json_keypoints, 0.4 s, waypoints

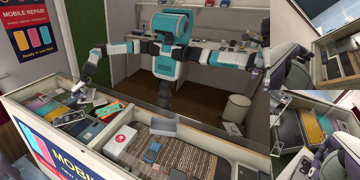R 617 -340 954, -7 8 -99, 67 -74 -10, 0, tips 17 42 103, 20 55 102, 7 33 75, -8 29 68, -17 31 60. L 420 520 1241, 0 0 -100, -94 -34 0, 93, tips 15 10 122, 21 -103 119, 4 -105 123, -13 -106 119, -28 -102 98. Camera 1127 380 1550, -72 -44 -54, -52 85 0
{"right": {"points": [625.1, -349.2, 1073.1, 610.2, -332.6, 954.8, 623.5, -347.4, 952.7], "thumb": [17.5, 42.0, 102.7], "index": [19.8, 55.2, 101.7], "middle": [6.9, 32.6, 75.1], "ring": [-8.0, 29.0, 68.1], "little": [-17.3, 30.6, 60.0]}, "left": {"points": [420.0, 519.9, 1360.8, 366.9, 500.8, 1240.8, 473.3, 539.2, 1240.9], "thumb": [15.0, 9.7, 122.0], "index": [21.2, -103.4, 119.0], "middle": [4.0, -104.9, 122.9], "ring": [-12.5, -105.6, 119.4], "little": [-28.4, -101.5, 98.4]}}

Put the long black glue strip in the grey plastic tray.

{"right": {"points": [631.4, -351.3, 1070.2, 611.5, -330.4, 953.3, 625.2, -345.0, 950.1], "thumb": [17.6, 37.4, 103.6], "index": [18.9, 59.6, 103.6], "middle": [6.2, 36.1, 86.5], "ring": [-8.5, 31.1, 75.4], "little": [-17.4, 31.7, 70.0]}, "left": {"points": [420.2, 519.8, 1360.8, 367.1, 500.7, 1240.7, 473.5, 539.1, 1240.8]}}
